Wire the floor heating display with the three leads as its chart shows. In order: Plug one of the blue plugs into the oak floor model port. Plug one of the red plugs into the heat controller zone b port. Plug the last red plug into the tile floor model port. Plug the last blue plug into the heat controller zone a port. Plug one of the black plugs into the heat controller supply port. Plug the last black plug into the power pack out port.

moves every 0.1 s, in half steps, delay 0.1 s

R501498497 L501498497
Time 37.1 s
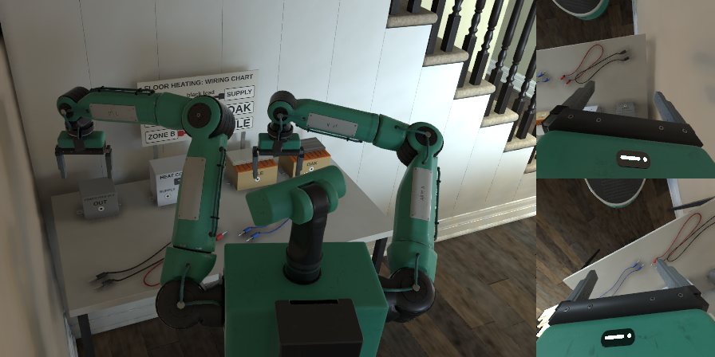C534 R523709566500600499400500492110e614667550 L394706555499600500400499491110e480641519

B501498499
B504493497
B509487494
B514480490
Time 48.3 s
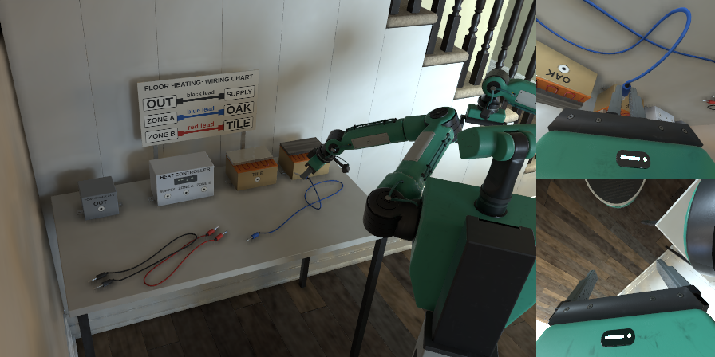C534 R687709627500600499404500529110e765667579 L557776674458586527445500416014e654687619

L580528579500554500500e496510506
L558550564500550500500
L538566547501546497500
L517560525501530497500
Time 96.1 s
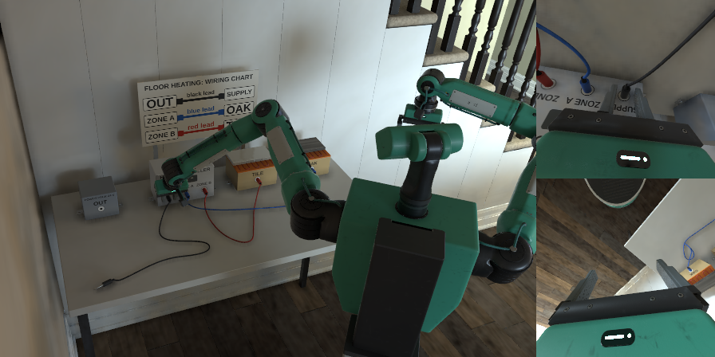C534 R636709621500600499404500529110e715667572 L431793650480586546408500461032e519694629

L506478489
L508462477500498500500
L503444451500482500500e519460494
L492440427500466500500e520454491
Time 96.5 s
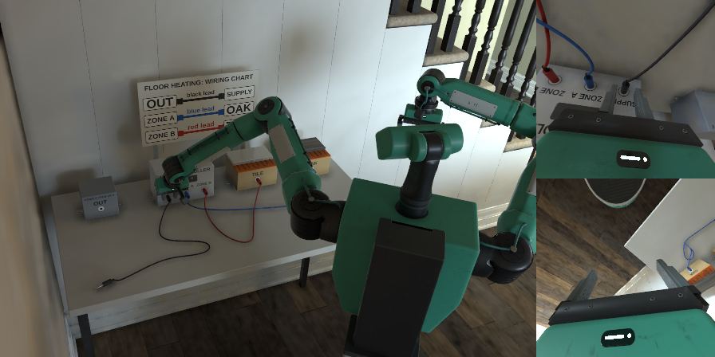C534 R636709621500600499404500529110e715667572 L432788647479586546409500459032e521692628

L479454405500456500500e509466492
L466476397500450500500e493488494
L459490394500448500500e482496495
L456492393500448500500e477496492
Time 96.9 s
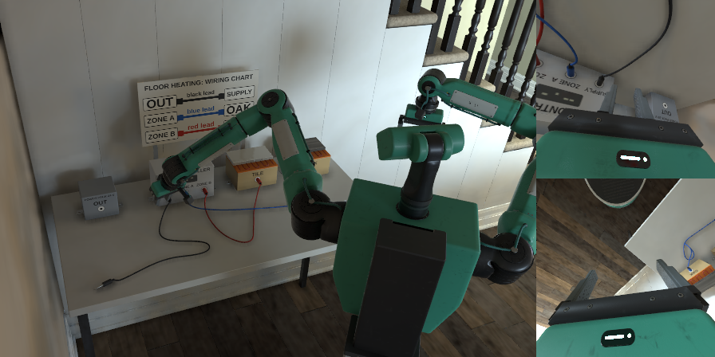C534 R636709620500600499404500529110e715667572 L427780627466586537427501431032e522684627

L457490390498448501500e475498491
L460488393498448501500e472498490
L461488390500448500500
L461490390500448500500
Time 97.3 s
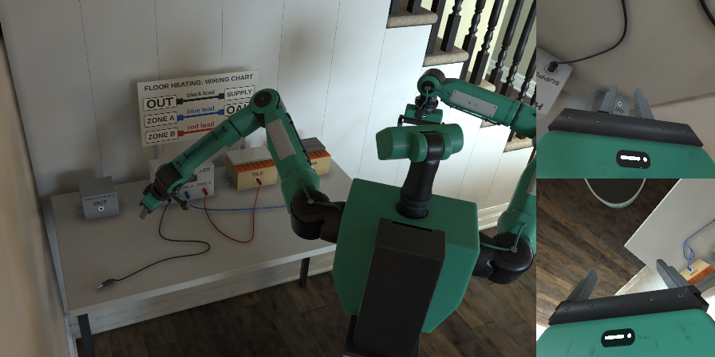C534 R636709620500600499404500529110e715667572 L418778605455586522458501409032e517683624

L462490392500448500500
L462488392498448501500e460500482
L463488390498448501500
L463488390500448500500
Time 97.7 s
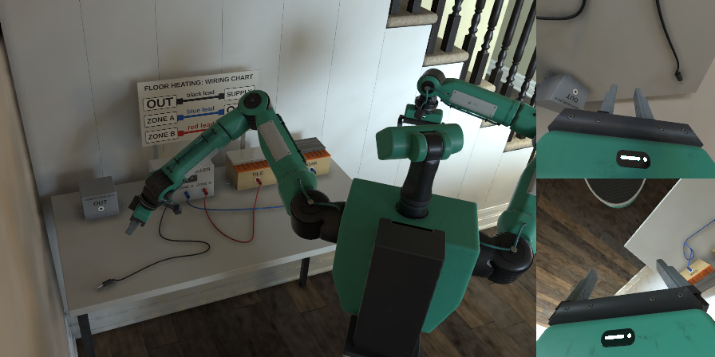C534 R636709621500600499404500529110e715667572 L411777585450587506490501401032e508683621

L463490390500448500500
L464496391500448500500
L470518400498450501500
L474542413498450501500
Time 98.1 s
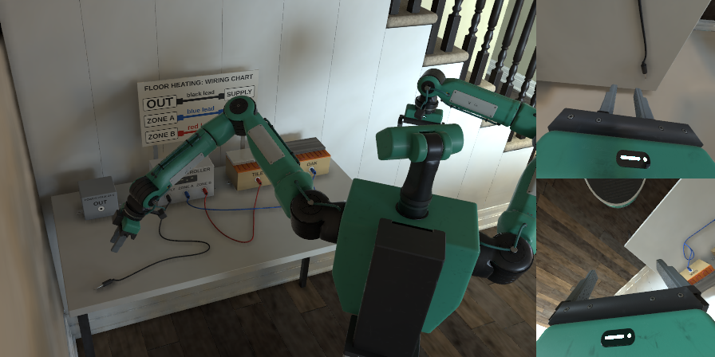C534 R636709620500600499404500529110e715667572 L402776560453587485532501405032e497686616

L485566439500450500500
L494576466500456500500
L500562485500468500500
L503538492501480502500
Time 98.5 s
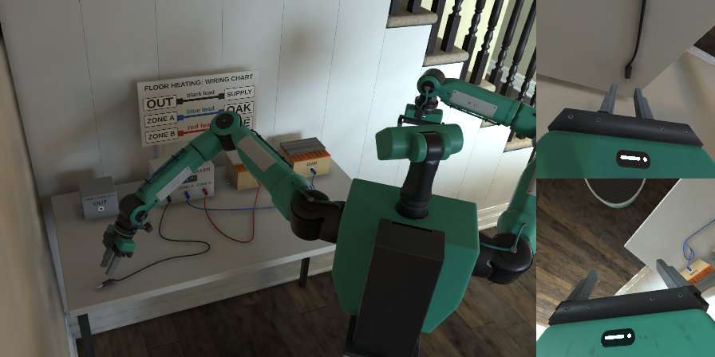C534 R636709620500600499404500529110e715667572 L399790549461587470561500421032e488698613

L505516496501490502500
L504504498500496500500
hold
hold
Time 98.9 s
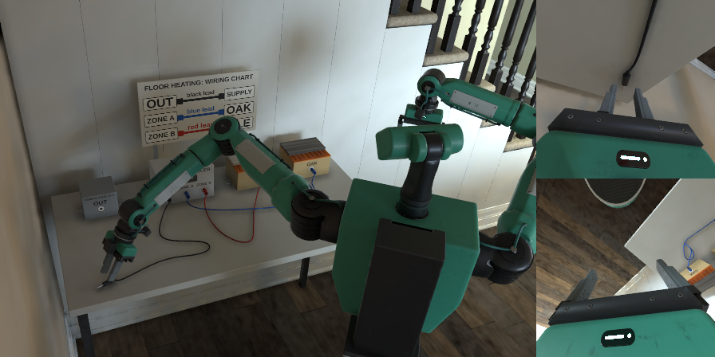C534 R636709620500600499404500529110e715667572 L399794548463587467566500425032e487703614

hold
L500508500e497500497
L500518500
L500526500
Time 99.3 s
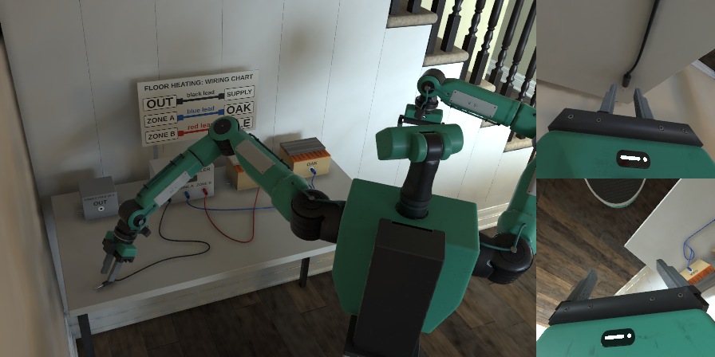C534 R636709621500600499404500529110e715667572 L399795549463587467566500425032e486703613

L499528498
L501524497
L501514497
hold
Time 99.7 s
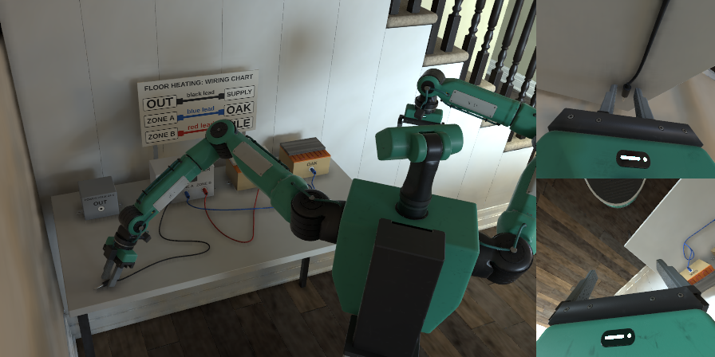C534 R636709621500600499404500529110e715667572 L399801549463587467566500425032e484705612

L501500497500500500468
hold
hold
L503498497
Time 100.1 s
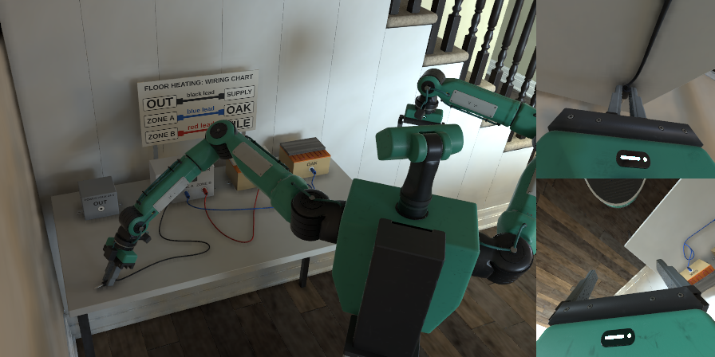C534 R636709621500600499404500529110e715667572 L399802549463587467566500425014e484706612

L503494497
L501476497
L500456500500502500500
L499440507500520500500
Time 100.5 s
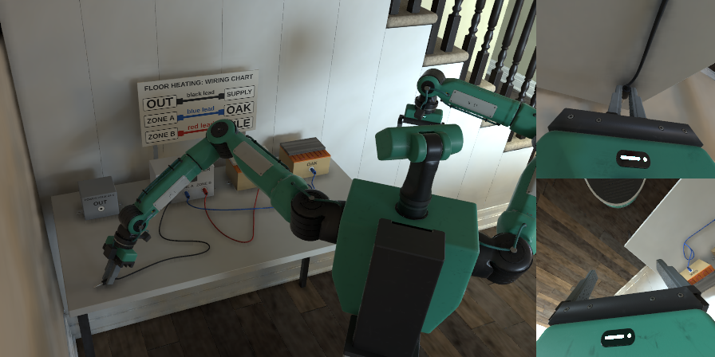C534 R636709621500600499404500529110e715667572 L399799549463587467566500425014e485705612

L497430512501538502500
L492432523501548502500e512430493
L490438537500552500500e512442493
L485454552500552500500
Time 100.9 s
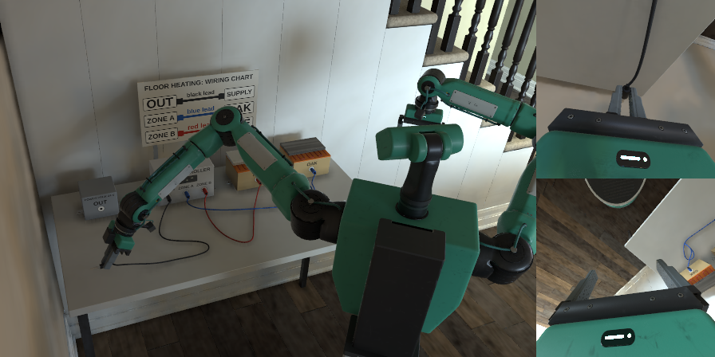C534 R636709620500600499404500529110e715667572 L397785553455586479543500410014e487694612

L482468564500552500500
L481482571500552500500
L483490571500552500500
L483496573502554499500
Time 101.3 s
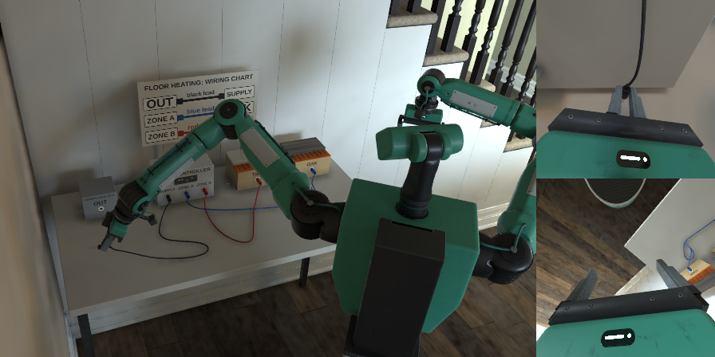C534 R636709621500600499404500529110e715667572 L394780565450587494512500401014e490688612

L484498574502554499500
L484500574500552500500e490496491
L484500574501552502500
L485500572503552501500
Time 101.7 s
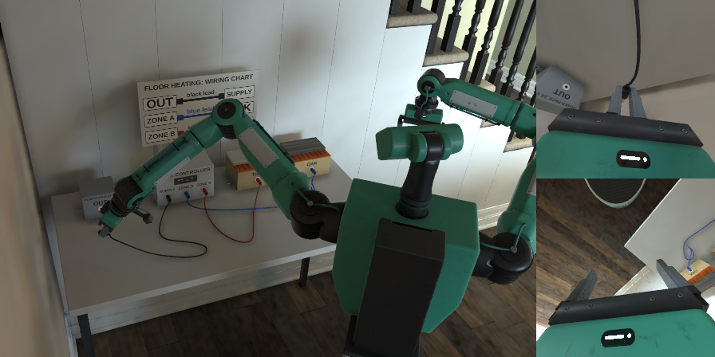C534 R636709621500600499404500529110e715667572 L390779583453587515469499405014e489687611

L486500574502552499500
L487502571502552499500
L487508571500552500500
L488516568500552500500e469518479
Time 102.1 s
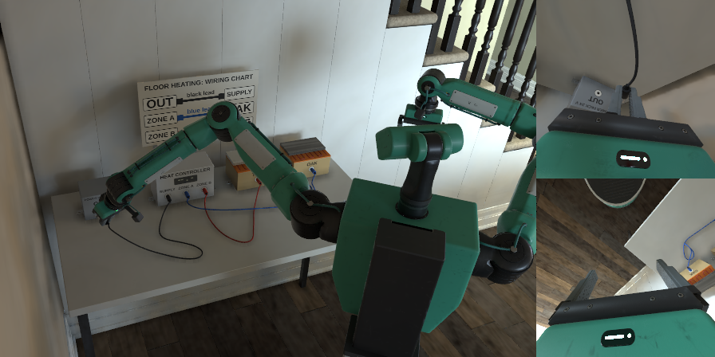C534 R636709621500600499404500529110e715667572 L387780599462587532436500424014e485688608

L490526563502552499500
L493536549503550501500
L495542535503544501500
L498538520502528499500
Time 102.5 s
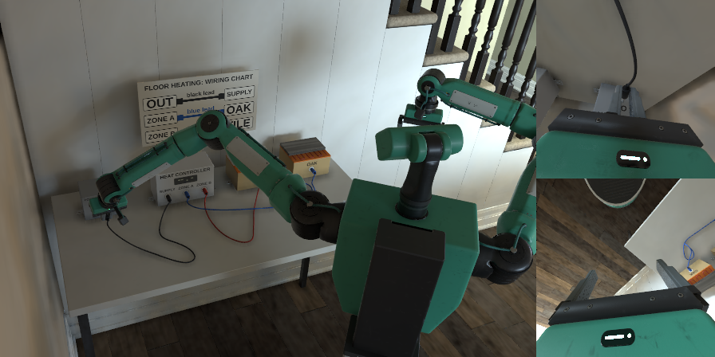C534 R636709620500600499404500529110e715667572 L384787611476587544412500452014e478693603

L499528509500514500500
L501514502
L502504499
hold
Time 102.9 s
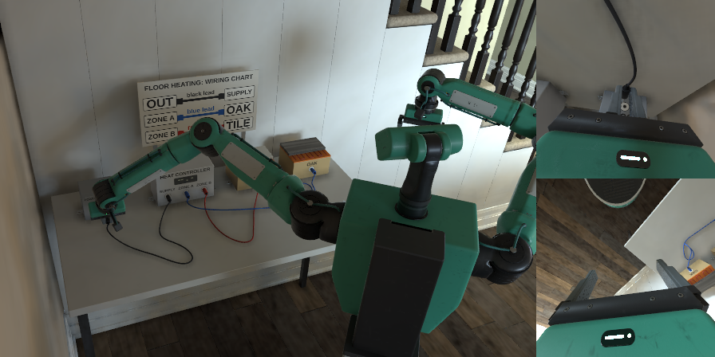C534 R636709621500600499404500529110e715667572 L384793614481587546408500461014e474698600

hold
hold
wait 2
L494496502
L486496508
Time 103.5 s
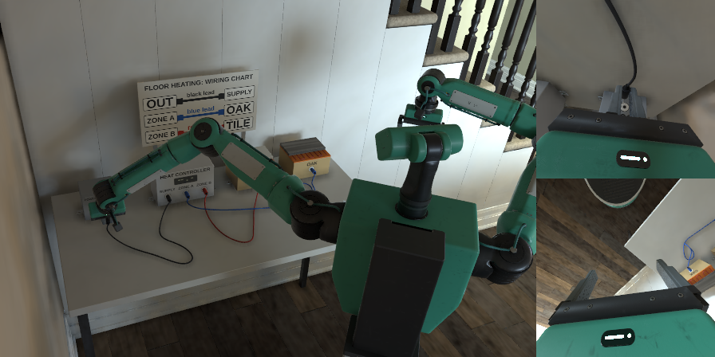C534 R636709621500600499404500529110e715667572 L384793614480587546408500461014e474698600

L483498512499500498500
L483498512
L488496514
L491496515
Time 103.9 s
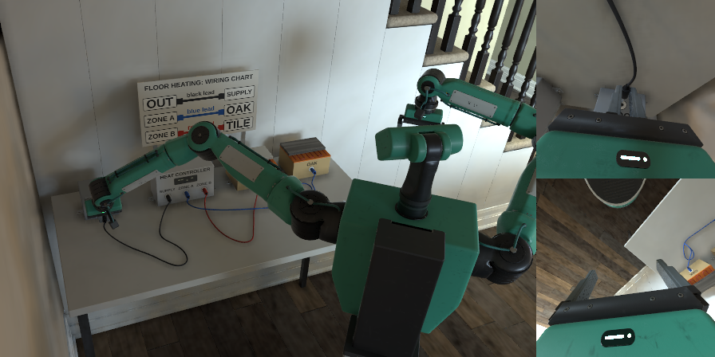C534 R636709621500600499404500529110e715667572 L380793617481587545408501461014e472700599

L493496514
L493496514
L493496518
L491496524
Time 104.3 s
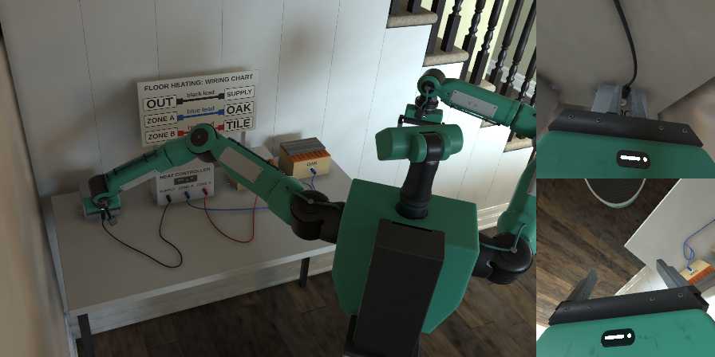C534 R636709620500600499404500529110e715667572 L379793620482587545408501461014e471702599

L487498530
L487498530
L488498527
L487498530
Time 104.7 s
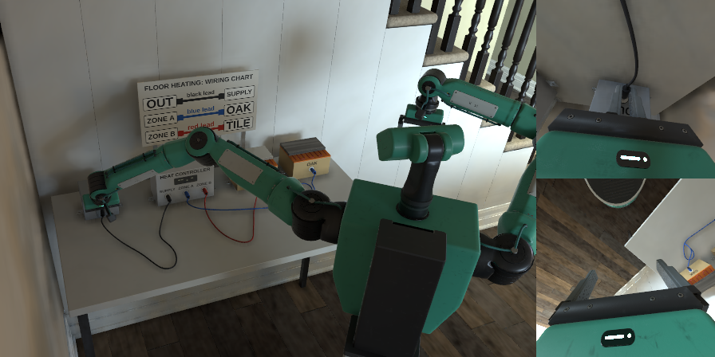C534 R637709620499600499404500529110e715667572 L377793624483588545408501461014e470705598

L485498530502498506500
L485498530
hold
hold
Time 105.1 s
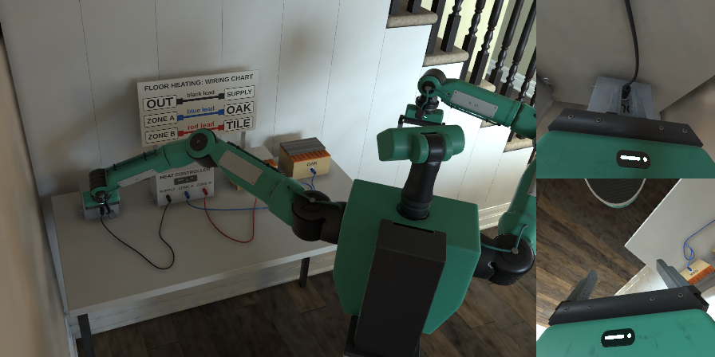C534 R637709620500600499404500529110e714667572 L376793627481588544408500460014e471706599

hold
hold
L497496503e498490496
L501496497503498503518
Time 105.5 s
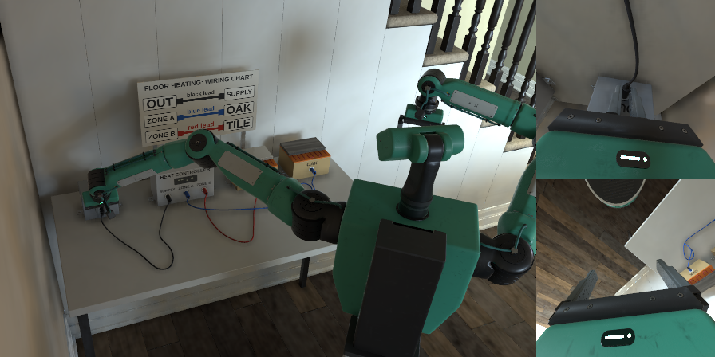C534 R636709620500600499404500529110e715667572 L376793627482588544408501461014e470707598

hold
L501496497
hold
L504492494
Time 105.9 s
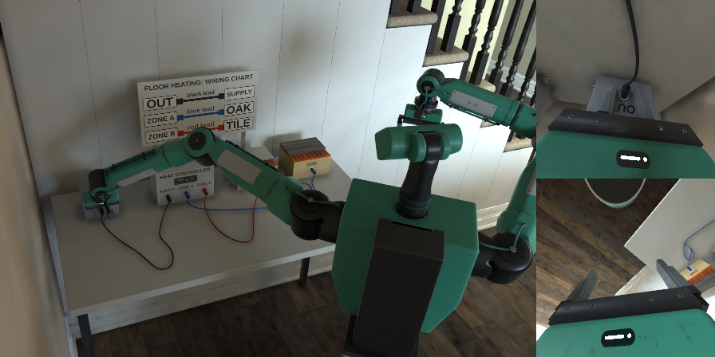C534 R636709621500600499404500529110e715667572 L376793627481587545408500460032e470705598

L507478486
L514458477
L529432461
L549416446499502498500
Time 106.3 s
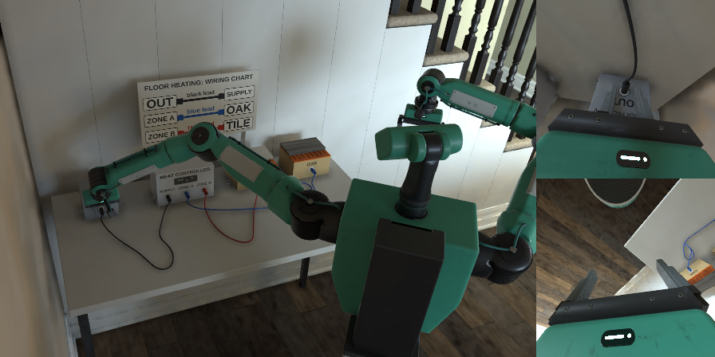C534 R636709621500600499404500529110e715667572 L378787624481587545408500460032e472701599

L570416439
L582424438e560426529
L583434440e558432523
L577440445e554444520
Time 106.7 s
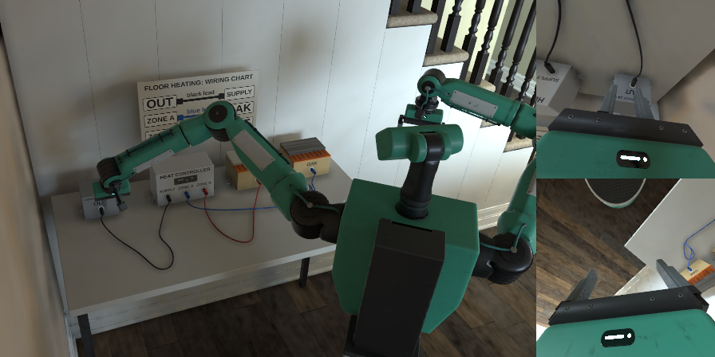C534 R636709621500600499404500529110e715667572 L392771611481587545408500461032e483686606

L557456460497500497500e539464514
L536474473
L518488486
hold
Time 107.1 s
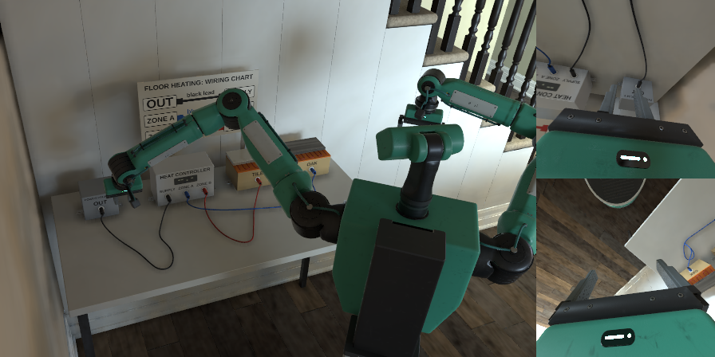C534 R636709621500600499404500529110e715667572 L402763604482588544408500460032e491677608

hold
L503498497
hold
hold
hold
